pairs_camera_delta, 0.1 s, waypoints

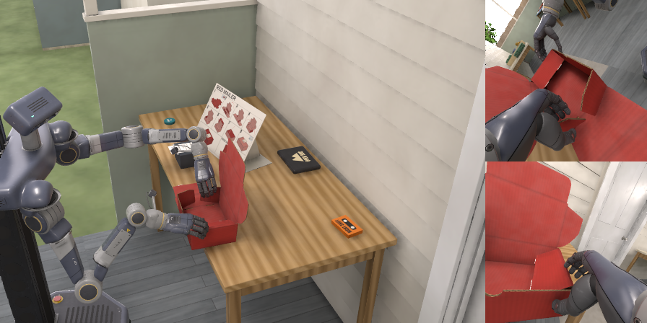R -172 252 1929, 42 54 73, 91 -25 -34, 65, tips 16 8 125, 23 90 125, 4 85 125, -13 81 122, -28 83 109. L -155 124 2169, 16 82 55, -10 -54 83, 29, tips 15 -24 124, 21 -69 125, 4 -68 125, -13 -69 122, -28 -72 109. Base. Camera 2085, 0 -85 -52

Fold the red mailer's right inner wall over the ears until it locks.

R: position x=+2 y=+7 z=+4 rotation rx=-0.3 ry=-0.3 rz=+1.6 grip=-15 thumb thumb_x=+0 thumb_y=+5 thumb_z=-1 index index_x=-2 index_y=-9 index_z=+0 middle middle_x=+0 middle_y=+0 middle_z=+0 ring ring_x=+0 ring_y=+0 ring_z=+0 | L: position x=+0 y=+0 z=+0 rotation rx=-0.2 ry=-0.4 rz=+0.2 grip=-2 thumb thumb_x=+0 thumb_y=-1 thumb_z=+0 index index_x=+0 index_y=+1 index_z=+0 middle middle_x=+0 middle_y=+2 middle_z=+0 ring ring_x=+0 ring_y=+2 ring_z=+0 little little_x=+0 little_y=+2 little_z=+0 | base forward=+0 left=+0 turn_left=+0.0
